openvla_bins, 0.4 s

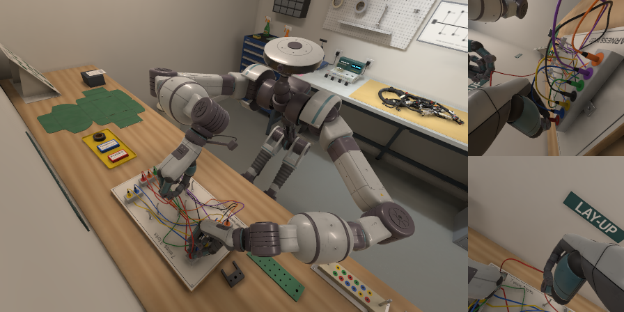R -174 113 627, -21 79 58, -65 33 -68, 0, tips 24 51 134, 28 65 136, 9 56 78. L -129 309 681, -65 73 23, 67 69 -27, 0, tips 19 -50 152, 24 -70 156, 9 -56 79. Base. Camera 777, 11 -73 -67

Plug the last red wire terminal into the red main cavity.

128 128 128 128 128 128 0 128 128 128 128 128 128 128 128 128 127 133 133 129 127 130 0 128 128 128 128 128 128 128 128 128 128 128 128
